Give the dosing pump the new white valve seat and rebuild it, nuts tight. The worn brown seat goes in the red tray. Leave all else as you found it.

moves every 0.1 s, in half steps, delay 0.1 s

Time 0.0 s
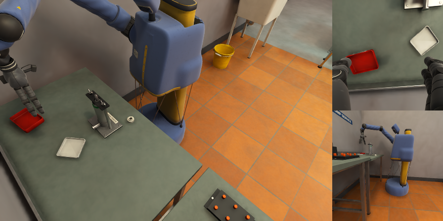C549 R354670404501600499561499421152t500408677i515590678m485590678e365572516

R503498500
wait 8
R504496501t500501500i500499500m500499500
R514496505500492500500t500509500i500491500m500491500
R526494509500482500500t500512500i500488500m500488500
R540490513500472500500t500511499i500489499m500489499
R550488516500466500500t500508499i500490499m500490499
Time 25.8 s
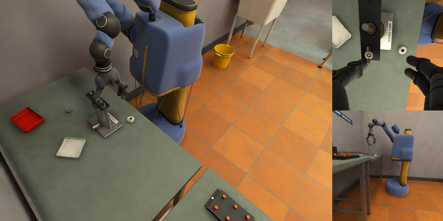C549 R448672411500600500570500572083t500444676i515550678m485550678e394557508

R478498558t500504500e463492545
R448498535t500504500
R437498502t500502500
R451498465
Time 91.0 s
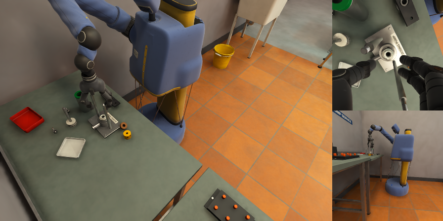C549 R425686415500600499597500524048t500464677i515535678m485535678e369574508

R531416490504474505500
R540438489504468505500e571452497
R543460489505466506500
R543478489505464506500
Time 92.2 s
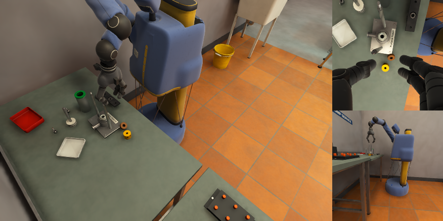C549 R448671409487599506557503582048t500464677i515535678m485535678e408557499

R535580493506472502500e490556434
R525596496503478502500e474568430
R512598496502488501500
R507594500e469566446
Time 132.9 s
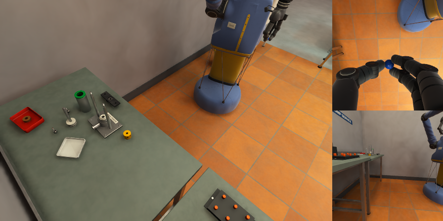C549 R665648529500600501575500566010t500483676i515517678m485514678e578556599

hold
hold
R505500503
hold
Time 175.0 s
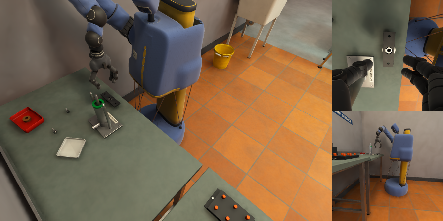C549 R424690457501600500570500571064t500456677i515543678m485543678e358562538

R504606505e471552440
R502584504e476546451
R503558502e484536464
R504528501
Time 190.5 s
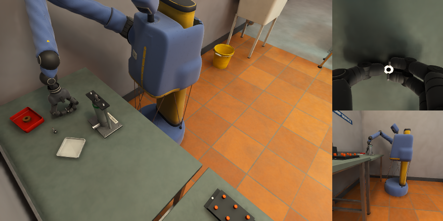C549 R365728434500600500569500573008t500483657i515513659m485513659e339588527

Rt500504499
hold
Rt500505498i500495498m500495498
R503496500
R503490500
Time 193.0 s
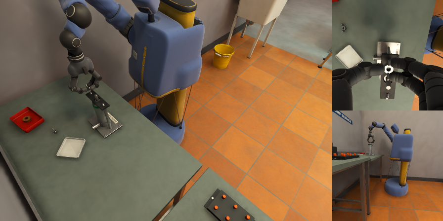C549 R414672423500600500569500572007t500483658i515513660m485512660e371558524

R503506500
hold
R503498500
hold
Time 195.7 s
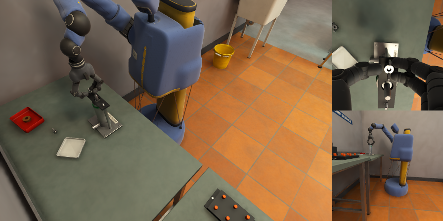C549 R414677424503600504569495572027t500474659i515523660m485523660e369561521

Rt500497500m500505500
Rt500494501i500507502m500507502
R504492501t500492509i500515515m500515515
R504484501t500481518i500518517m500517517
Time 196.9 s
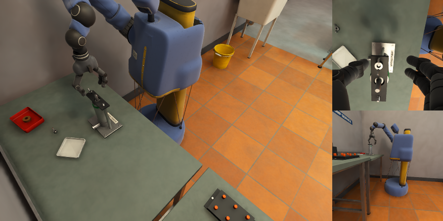C549 R418671429500600500569500572080t500448677i515550678m485551678e371557528

R503498500
hold
hold
hold
R502498518
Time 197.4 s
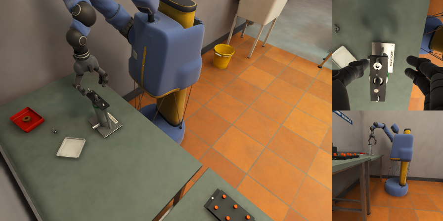C549 R418671429500600500569500572080t500448677i515551678m485551678e371557528

R502496538500498500500
R510496549
R524498546
R545500530t500501500
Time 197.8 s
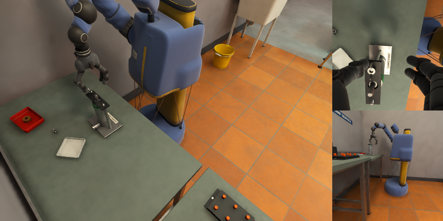C549 R418671437500600499569500573082t500446677i515550678m485551678e368556534

R560500508
R558500477t500503499e527496463
R541498453t500504499
R509498443t500502500
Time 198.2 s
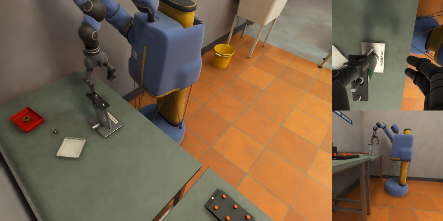C549 R427671438500600500569500572081t500447677i515551678m485551678e371556530

R478500445
R452500471
R444498499t500496500
R454498531t500495500e474498543
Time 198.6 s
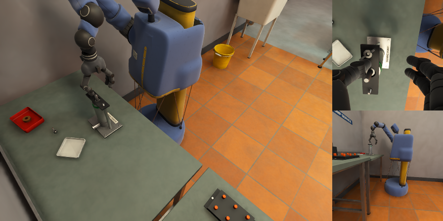C549 R423672428500600500569499573076t500452676i515551678m485551678e372557526

R473498552
R507498556
R537498548
R557500521
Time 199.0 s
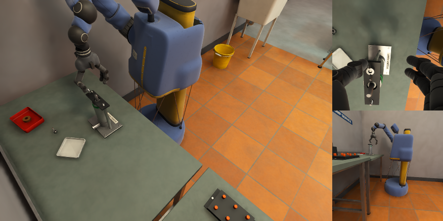C549 R418671436500600500569500573083t500445676i515551678m485551678e368556533

R562500492t500503500
R548500460t500504500e528498454
R523500443
R489500443t500501501
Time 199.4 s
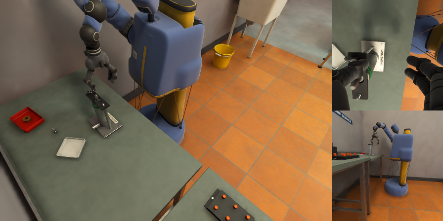C549 R429672436500600500569500572080t500448676i515551678m485551678e372556529

R461500458t500499501
R444498489t500497501
R447498519t500496500
R468498546t500496500e474498550
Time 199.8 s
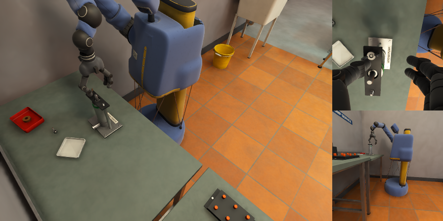C549 R423672428500600501569499573077t500451677i515551678m485551678e372557525

R493498559t500497500e481494550
R526498553
R550498533
R562500500t500503499
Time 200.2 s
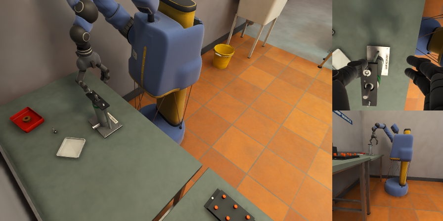C549 R421672439500600499569500573084t500444677i515551678m485551678e369556534

R556500469t500504499
R533500447t500504499e526502453
R501500440e521504461
R469498454e501506481
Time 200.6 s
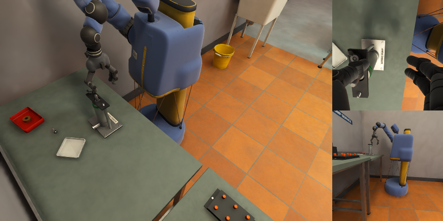C549 R429672433500600500569500572078t500450676i515551678m485551678e374556525

R449498476t500497501e486508502
R444498509e473504527
R457500536t500496501e469502544
R486498554
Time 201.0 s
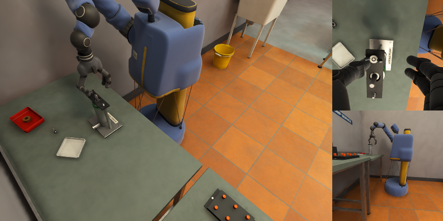C549 R421672429500600500569499573079t500449676i515551678m485551678e372556527

R514498556
R544498539
R561498514t500503500
R560500481t500504500e526496464
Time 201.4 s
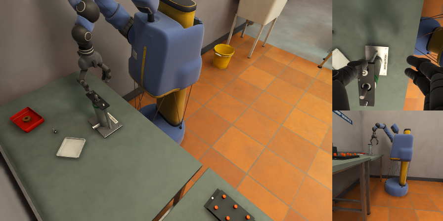C549 R423672439500600499569500572084t500444677i515551678m485551678e369556533

R544500455
R512500442
R479500443
R454500468
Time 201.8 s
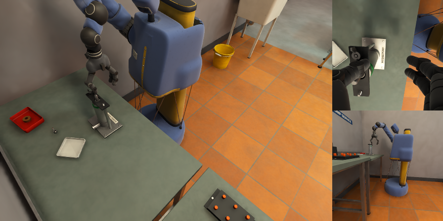C549 R429672431500600500569500572077t500451677i515551678m485551678e374556524

R443498497
R453498528t500497499e474500543
R471498551t500497499e476496551
R504498557
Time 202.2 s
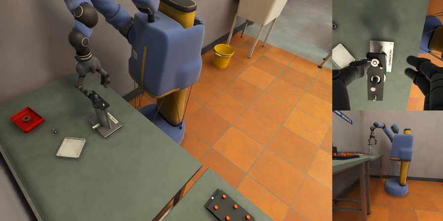C549 R418673431501600500569500573080t500448676i515551678m485551678e370556531

R527498549
R539498528t500502500
R542498510t500508500
R537498499t500514501
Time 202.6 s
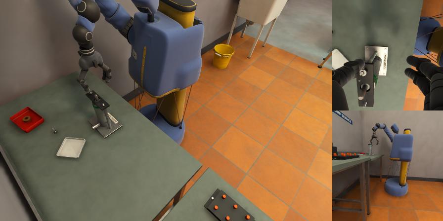C549 R421672439500600499569501572091t500437676i515551678m485551678e368556535

R533498494t500518501
Rt500518501
R518498496t500519500
Rt500520500
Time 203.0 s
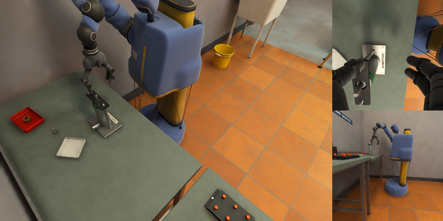C549 R424672439499600500571501570089t500439676i515551678m485551678e370556533

Rt500522499
Rt500523499
Rt500524499
Rt500525498
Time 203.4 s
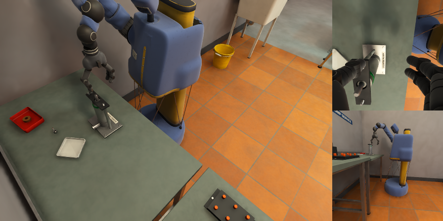C549 R424672439499600500572501570087t500441677i515551678m485551678e370556532

Rt500526498
Rt500526497
Rt500526497
R510498500t500524497
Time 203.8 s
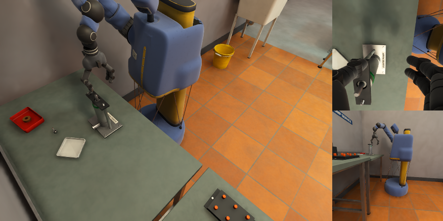C549 R424672439499600500572501570082t500446677i515551678m485551678e370556532

R494498501t500513498
R473500503t500488502
R467500501t500482502e487502518
R478486499t500484502
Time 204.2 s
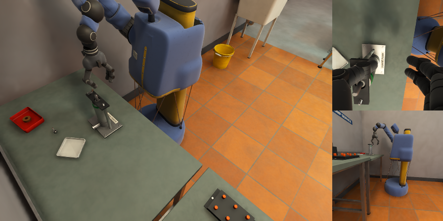C549 R423672440500600500569500572064t500464675i515551678m485551678e369556534

R494470498
R501450496
R496436492t500502500i500498500m500499500
R477442481t500509491i500490491m500490491e522480518
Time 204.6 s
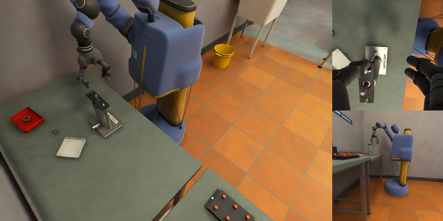C549 R420665439500600500569500573079t500449677i515551678m485551678e371553539

R456466469t500512486i500488488m500488488e515490503
R439498454t500512484i500487485m500487484e500504483
R428526446t500510490i500489490m500489489e487518466
R421540442i500489494m500490494e483526458
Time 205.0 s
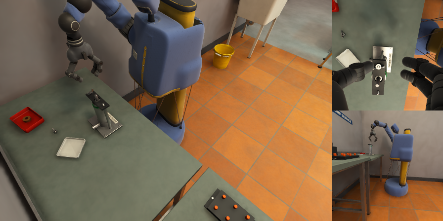C549 R411660434501600500569500573053t500462664i515537666m485537666e373552538

R421542442i500491498m500490498e481528457
R420542443t500502500m500494500e482528456
R422542444498502503500t500503500i500496500m500496500e484530454
R421544442t500506500e485534452
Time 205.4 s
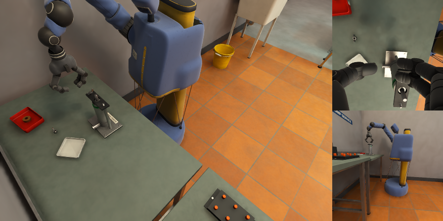C549 R392670420501600501569499572034t500469659i515525660m485525660e369559527

R420544440t500504499m500499499e486536451
R423548443t500501500m500499500e485538448
R425552444t500501499i500498499m500498499e483542448
R433564450t500504498i500496498m500495498e478548448
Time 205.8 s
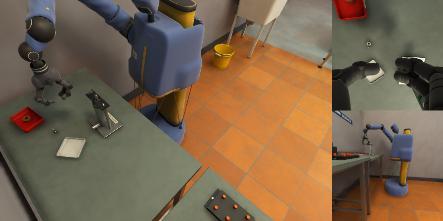C549 R375680408501600500569499572028t500473658i515523660m485524660e366566516

R441576455t500502500i500501500m500501500e474554450
R452586464i500502501m500502501e471558455
R464598472e469562458
R480602483e467562464
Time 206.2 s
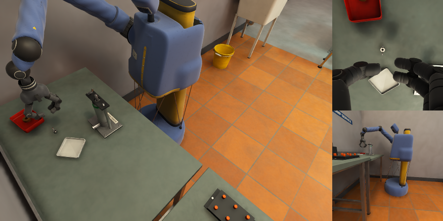C549 R364694400501600500569499572025t500475658i515523660m485523659e363574508

R491606491e466562468
R498590496e470554476
R501566498e478540482
R503534500
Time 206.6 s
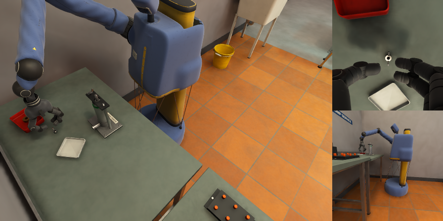C549 R360716397500600500570500572026t500475658i515523660m485523660e356587501

R503512502
hold
hold
R501512498500498500500
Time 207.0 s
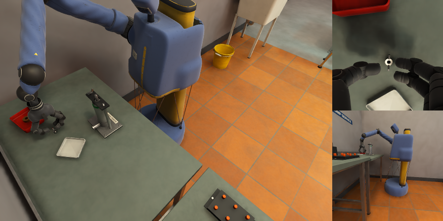C549 R360719397500600500570500572026t500475658i515523660m485523660e355588501

R501528498
R500538500500498500500
R503536500
R503528500
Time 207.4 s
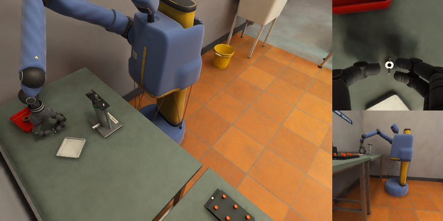C549 R360725397500600500569500573026t500475658i515523660m485523660e353592499

R503518500
R503506500500500500500
hold
hold
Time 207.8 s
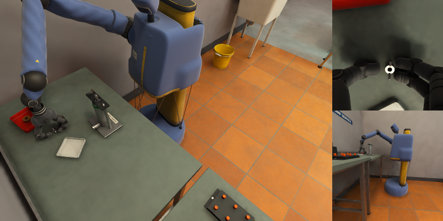C549 R360728397500600500569500573026t500475658i515523660m485523659e353594498

R503502500
R503498500t500504501i500497501m500497501
Rt500505501i500496501m500496501
Ri500495500m500495500
Rt500503500i500495500m500495500
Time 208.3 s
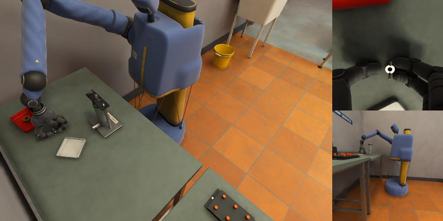C549 R360728397500600500569500573018t500480659i515520660m485520660e353594498

Rt500503500i500495500m500495500
Ri500495500m500495500
Rt500503500i500495500m500495500
Rt500503500i500495500m500495500
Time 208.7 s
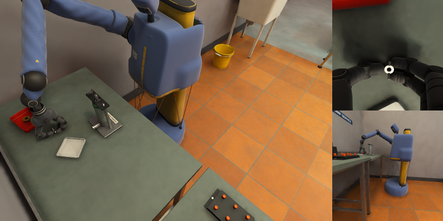C549 R360728397500600500569500573010t500482659i515514660m485514660e353594498

Rt500500499i500500499m500500499
Rt500502498i500499499m500499499
Rt500504497i500497498m500498498
Rm500497499
Rt500505498i500496498m500496498
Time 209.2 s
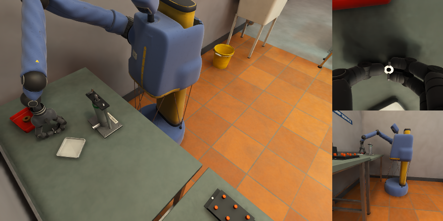C549 R360728397500600500569500573008t500483657i515513660m485514659e353594498

hold
hold
R502490501m500496499
R502478501
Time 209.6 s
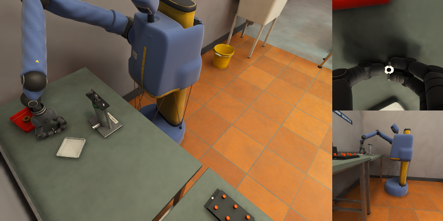C549 R360728397500600500569500573007t500483657i515513659m485514659e353594498

R503456500
R504436501e517468510
R507414500e526454516
R514400500e529450518
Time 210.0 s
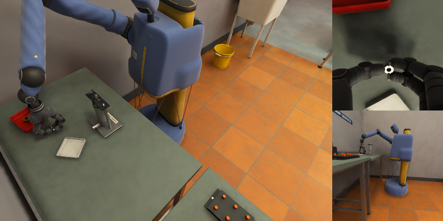C549 R360721397500600500569500573007t500483658i515513659m485513660e354589501

R527396500e532450518
R540400502e536452516
R557408503e537454514
R569416507e536458511
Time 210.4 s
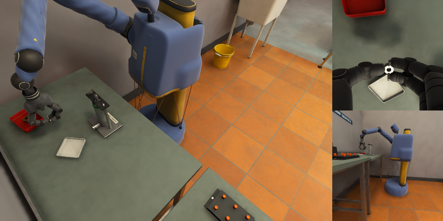C549 R365700398500600499569501573007t500483658i515513659m485513660e361578506

R581428506e536464508
R589438507e535468506
R593446507
R597450508
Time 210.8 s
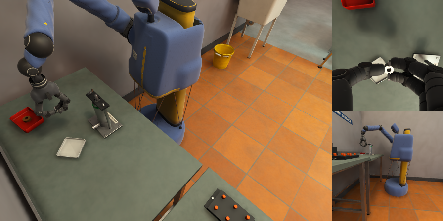C549 R383684400500600499569501573007t500483658i515513659m485513660e371567509

R599450506
R597452508
R597450508e538476498
R599450509501502498500e540474496
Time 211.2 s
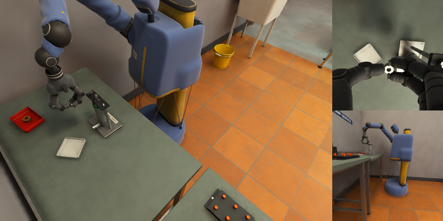C549 R403674401500600499569501573007t500483658i515513659m485513660e378561510

R597452508t500504499m500495498e538478495
R596454507e536480494
R591466506
R584482506
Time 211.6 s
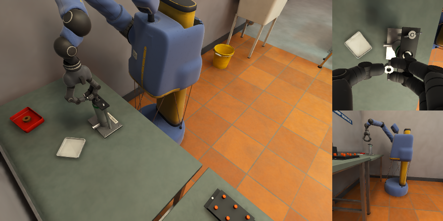C549 R422664403500600500569500572007t500483658i515513659m485513660e386556509

R564518506
R539546503
R519554501
R507540500
